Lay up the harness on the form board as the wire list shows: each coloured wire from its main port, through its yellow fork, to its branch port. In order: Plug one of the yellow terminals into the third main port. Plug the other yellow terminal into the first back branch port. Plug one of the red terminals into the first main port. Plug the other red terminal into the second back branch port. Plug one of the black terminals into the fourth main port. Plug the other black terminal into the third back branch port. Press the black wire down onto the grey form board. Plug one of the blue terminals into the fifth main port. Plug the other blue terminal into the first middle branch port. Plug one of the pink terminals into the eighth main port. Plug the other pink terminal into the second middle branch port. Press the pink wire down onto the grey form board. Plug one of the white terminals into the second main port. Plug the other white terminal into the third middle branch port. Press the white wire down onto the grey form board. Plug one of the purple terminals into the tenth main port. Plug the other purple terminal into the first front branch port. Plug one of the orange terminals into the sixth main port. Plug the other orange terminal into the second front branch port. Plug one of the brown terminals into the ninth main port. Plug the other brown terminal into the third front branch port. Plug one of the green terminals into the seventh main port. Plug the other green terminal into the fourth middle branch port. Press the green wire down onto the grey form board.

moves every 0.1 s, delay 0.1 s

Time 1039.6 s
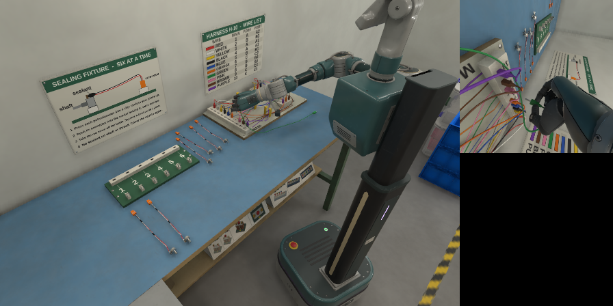C541 R508678537446553565424502435000t518536606i519556608m507545562r490543556l478541551e626633550

hold
R498510500505500500500e497506498
R497521501509500501500e496518495
R498525501508500501500e497523494
R499520500e500519495
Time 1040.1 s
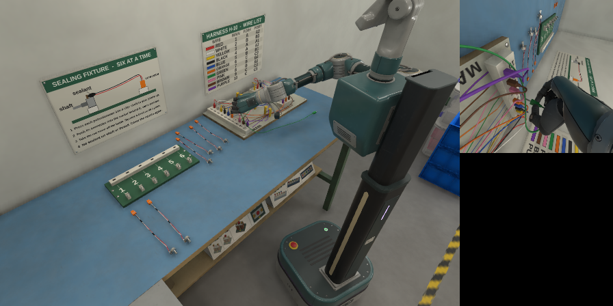C541 R507683538445548569424507435000t518536606i519556608m507545562r490543556l478541551e625638548

R500512499t502522484i505477483e500511497
Rt502523484e501504499
hold
hold
hold
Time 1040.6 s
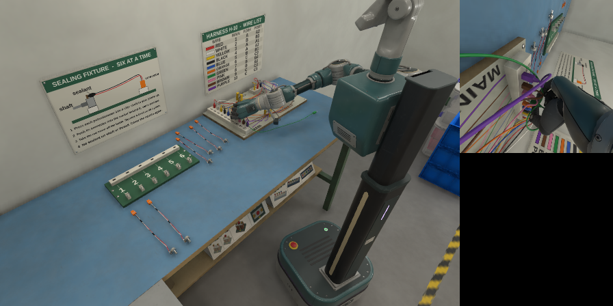C541 R507687538445547569424507435000t518536607i519555608m507545562r490543556l478541551e625641548

R500501498
R500502497501500500500
R500503496
R500504497
R500504498
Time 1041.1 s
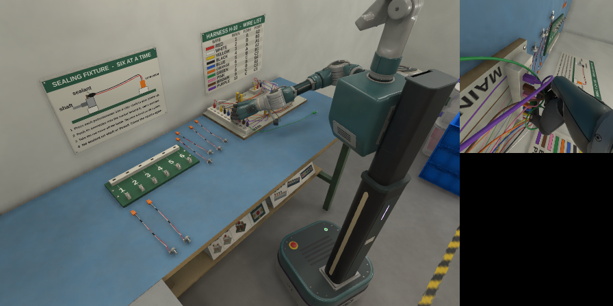C541 R508688537445546570424508435000t518536607i519555608m507545562r490543556l478541551e625642547

R500504499
hold
hold
R500500499
R500498499499500500500
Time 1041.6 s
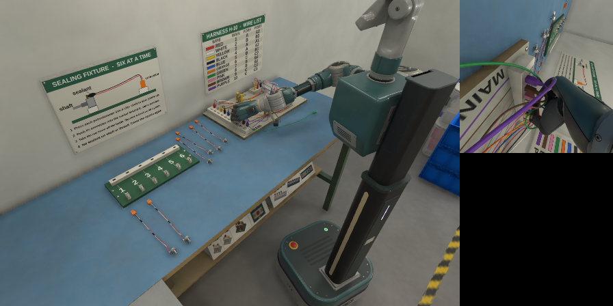C541 R508689537445546570424508435000t518536607i519555608m507545562r490543556l478541551e625643547

R500498500
R500498501
hold
R500501500
R500503499
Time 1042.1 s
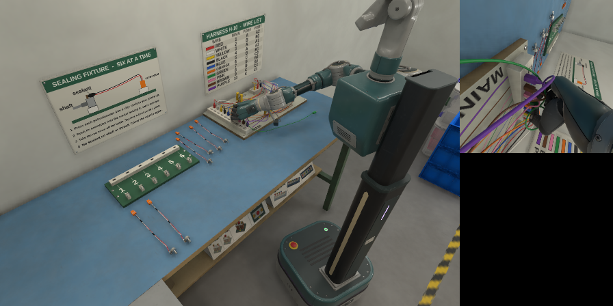C541 R508689538445547569424507435000t518536607i519555608m507545562r490543556l478541551e626642547

R500504499
hold
hold
hold
R500499499
